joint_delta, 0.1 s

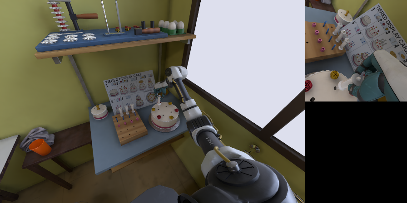R joints 40 36 81 56 -92 -34, 558 -412 218, 1 1 -100, 82 57 1, 5, tips 15 32 124, 16 59 125, 7 45 63, -10 43 56, -22 41 51. Torso joints 436. Base. Head -32 40. Camera 65 -51 699, 65 -40 -65, -53 -85 0

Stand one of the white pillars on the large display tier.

R497501499501503498495t502516495i502484494r500500500l501499501 B500500500
